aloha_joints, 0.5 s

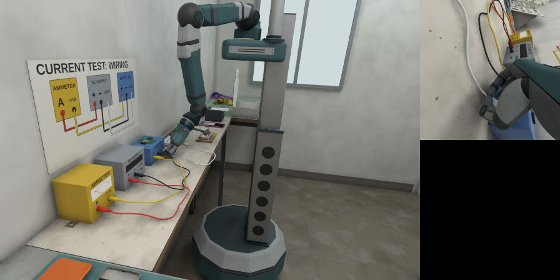R joints -55 91 104 -63 -39, 320 353 4, 48 2 -88, 9 99 7, 0, tips 18 36 106, 19 50 108, 7 44 68. Torso joints 916. Base. Camera 7 1261 412, 15 -93 -33, -98 -17 4
[-0.956, 1.580, 1.815, -1.106, -0.680, 0.00, 0.018, 0.036, 0.106, 0.019, 0.050, 0.108, 0.007, 0.044, 0.068, 0.916, 0.000, 0.000, 0.000]

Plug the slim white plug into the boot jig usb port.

[-0.943, 1.580, 1.803, -1.096, -0.687, 0.00, 0.018, 0.040, 0.105, 0.020, 0.046, 0.106, 0.007, 0.044, 0.067, 0.916, 0.000, 0.000, 0.000]
